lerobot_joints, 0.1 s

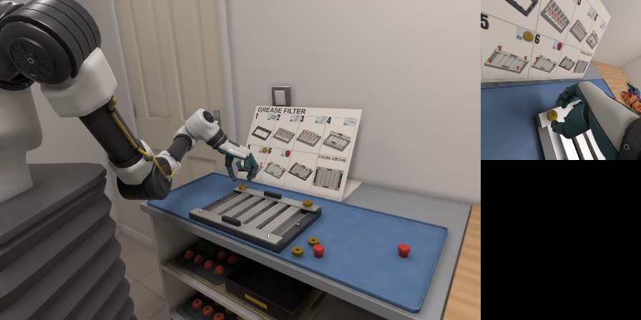R joints 28 0 72 -38 -89 73, 532 -338 926, 1 -4 -100, 23 -97 4, 33, tips 15 22 124, 24 70 125, 6 71 126, -10 41 65, -22 40 58. Torso joints 441. Base. Camera -397 -511 1284, 94 17 -30, 16 -98 -7
{"j1.pos": 28.3, "j2.pos": 0.1, "j3.pos": 72.1, "j4.pos": -37.9, "j5.pos": -89.5, "j6.pos": 73.3, "grip.pos": 35, "thumb_x.pos": 14.6, "thumb_y.pos": 22.5, "thumb_z.pos": 124.4, "index_x.pos": 23.5, "index_y.pos": 70.3, "index_z.pos": 125.3, "middle_x.pos": 5.9, "middle_y.pos": 71.2, "middle_z.pos": 125.7, "ring_x.pos": -9.8, "ring_y.pos": 40.9, "ring_z.pos": 65.1, "little_x.pos": -21.8, "little_y.pos": 39.8, "little_z.pos": 58.4, "t1.pos": 441.2, "forward.pos": 0.0, "left.pos": 0.0, "turn_left.pos": 0.0}

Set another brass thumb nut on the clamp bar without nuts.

{"j1.pos": 28.4, "j2.pos": 0.2, "j3.pos": 72.2, "j4.pos": -37.8, "j5.pos": -89.7, "j6.pos": 73.1, "grip.pos": 35, "thumb_x.pos": 14.7, "thumb_y.pos": 21.9, "thumb_z.pos": 124.4, "index_x.pos": 23.5, "index_y.pos": 70.3, "index_z.pos": 125.2, "middle_x.pos": 5.9, "middle_y.pos": 71.9, "middle_z.pos": 125.3, "ring_x.pos": -9.8, "ring_y.pos": 40.4, "ring_z.pos": 65.7, "little_x.pos": -21.2, "little_y.pos": 38.8, "little_z.pos": 60.0, "t1.pos": 441.2, "forward.pos": 0.0, "left.pos": 0.2, "turn_left.pos": 0.0}
